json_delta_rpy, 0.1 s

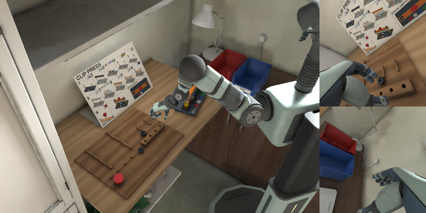R 427 -348 318, 0 0 -100, 100 0 0, 81, tips 13 -10 103, 18 89 104, 3 90 105, -11 90 102. L 338 479 121, 0 0 -100, -48 -88 -1, 40, tips 13 -13 105, 20 -65 106, 5 -65 105, -8 -34 56. Base. Camera -574 757 1091, 70 -21 -69, -30 -96 0

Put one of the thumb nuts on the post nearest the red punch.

{"right": {"position": {"x": 0.1, "y": -0.5, "z": -0.2}, "rotation": {"roll": 0.1, "pitch": 0.1, "yaw": 0.0}}, "left": {"position": {"x": -6.6, "y": 8.6, "z": -2.3}}, "base": {"forward": 0.2, "left": -0.3, "turn_left": 0.0}}
